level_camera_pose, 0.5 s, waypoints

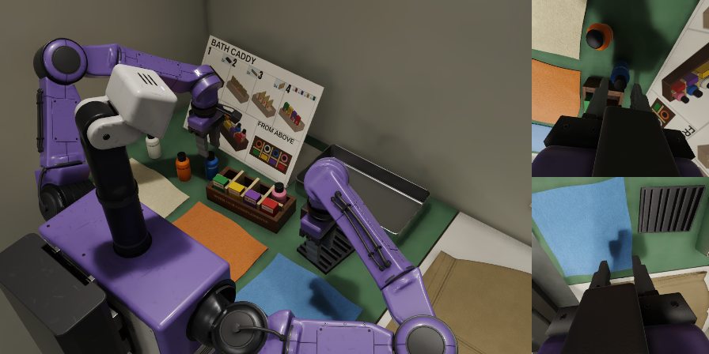R 114 900 690, 0 100 0, 62 0 78, 39. L -158 948 1076, 0 100 0, 56 0 83, 39. Base. Camera 1062, 0 70 71, 100 0 0
R528725422500600500562500578039 L461737519500600500556500583039 B500500500

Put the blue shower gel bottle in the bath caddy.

L461744520500600500556500583040
